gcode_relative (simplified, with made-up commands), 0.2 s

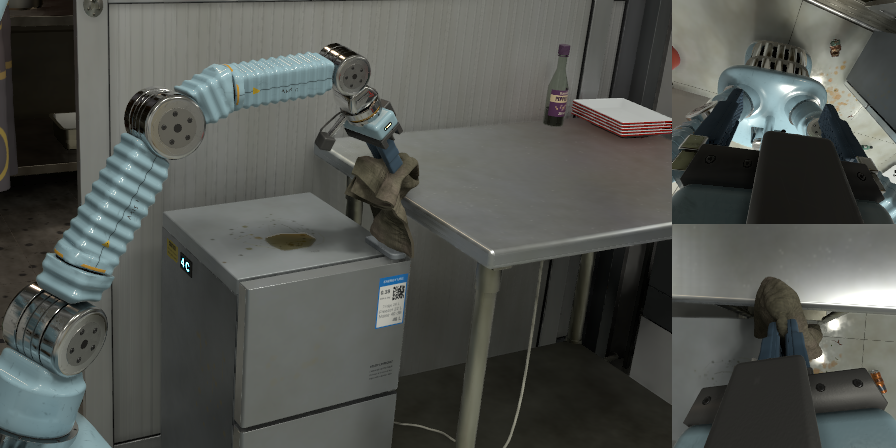R 69 -831 841, 5 -59 -81, -100 -9 1, 10. L 313 -12 903, 0 0 -100, 0 -100 0, 94. Camera -1225 285 1386, 74 -57 -37, -59 -80 7

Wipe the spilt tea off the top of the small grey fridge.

T1 G91 G1 X27.3 Y28.9 Z-25.4 A1.7 B0.2 C3.5 S5.1
T2 G91 G1 X0.2 Y0.3 Z-0.1
